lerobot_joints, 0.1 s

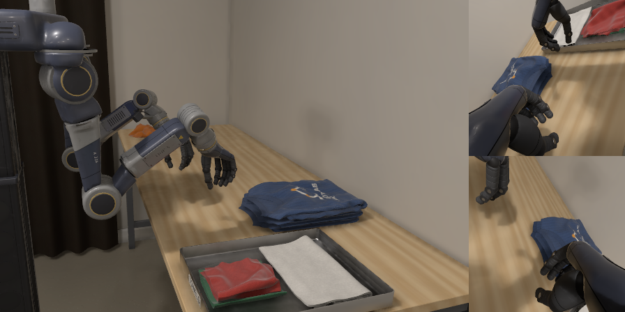R joints -18 15 18 111 17 -94 -32, 452 -119 168, 1 0 -100, 80 60 1, 20, tips 15 29 125, 21 64 125, 4 64 125, -13 65 122, -28 67 109. L joints 44 7 -58 123 19 -91 -16, 386 83 168, 0 0 -100, -78 62 0, 24, tips 15 -27 124, 21 -67 126, 4 -66 125, -13 -67 121, -27 -68 110. Torso joints 681. Base. Camera 94 -1223 577, 34 90 -27, 94 -35 2
{"right_j1.pos": -18.0, "right_j2.pos": 14.9, "right_j3.pos": 18.2, "right_j4.pos": 111.1, "right_j5.pos": 17.2, "right_j6.pos": -94.1, "right_j7.pos": -31.5, "right_grip.pos": 21, "right_thumb_x.pos": 14.7, "right_thumb_y.pos": 29.1, "right_thumb_z.pos": 124.6, "right_index_x.pos": 21.1, "right_index_y.pos": 64.3, "right_index_z.pos": 125.0, "right_middle_x.pos": 3.9, "right_middle_y.pos": 64.5, "right_middle_z.pos": 125.5, "right_ring_x.pos": -12.8, "right_ring_y.pos": 64.5, "right_ring_z.pos": 121.9, "right_little_x.pos": -27.9, "right_little_y.pos": 66.8, "right_little_z.pos": 109.2, "left_j1.pos": 43.8, "left_j2.pos": 6.9, "left_j3.pos": -57.9, "left_j4.pos": 122.8, "left_j5.pos": 19.2, "left_j6.pos": -90.8, "left_j7.pos": -16.4, "left_grip.pos": 25, "left_thumb_x.pos": 14.8, "left_thumb_y.pos": -27.4, "left_thumb_z.pos": 124.0, "left_index_x.pos": 20.7, "left_index_y.pos": -66.8, "left_index_z.pos": 125.7, "left_middle_x.pos": 4.0, "left_middle_y.pos": -66.3, "left_middle_z.pos": 124.8, "left_ring_x.pos": -12.7, "left_ring_y.pos": -67.1, "left_ring_z.pos": 121.3, "left_little_x.pos": -27.0, "left_little_y.pos": -68.5, "left_little_z.pos": 109.6, "t1.pos": 680.9, "forward.pos": 0.0, "left.pos": 0.0, "turn_left.pos": 0.0}

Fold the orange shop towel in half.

{"right_j1.pos": -18.0, "right_j2.pos": 14.8, "right_j3.pos": 18.2, "right_j4.pos": 111.1, "right_j5.pos": 17.2, "right_j6.pos": -94.1, "right_j7.pos": -31.5, "right_grip.pos": 21, "right_thumb_x.pos": 15.2, "right_thumb_y.pos": 29.6, "right_thumb_z.pos": 124.5, "right_index_x.pos": 21.1, "right_index_y.pos": 64.2, "right_index_z.pos": 124.9, "right_middle_x.pos": 3.8, "right_middle_y.pos": 65.0, "right_middle_z.pos": 125.1, "right_ring_x.pos": -12.8, "right_ring_y.pos": 64.4, "right_ring_z.pos": 121.9, "right_little_x.pos": -27.8, "right_little_y.pos": 66.9, "right_little_z.pos": 109.2, "left_j1.pos": 43.8, "left_j2.pos": 6.8, "left_j3.pos": -57.9, "left_j4.pos": 122.9, "left_j5.pos": 19.2, "left_j6.pos": -90.8, "left_j7.pos": -16.4, "left_grip.pos": 25, "left_thumb_x.pos": 15.0, "left_thumb_y.pos": -27.0, "left_thumb_z.pos": 124.0, "left_index_x.pos": 20.8, "left_index_y.pos": -67.3, "left_index_z.pos": 125.9, "left_middle_x.pos": 4.1, "left_middle_y.pos": -66.0, "left_middle_z.pos": 124.9, "left_ring_x.pos": -12.6, "left_ring_y.pos": -67.2, "left_ring_z.pos": 121.1, "left_little_x.pos": -27.8, "left_little_y.pos": -68.0, "left_little_z.pos": 109.5, "t1.pos": 680.9, "forward.pos": -3.7, "left.pos": 63.3, "turn_left.pos": 0.0}
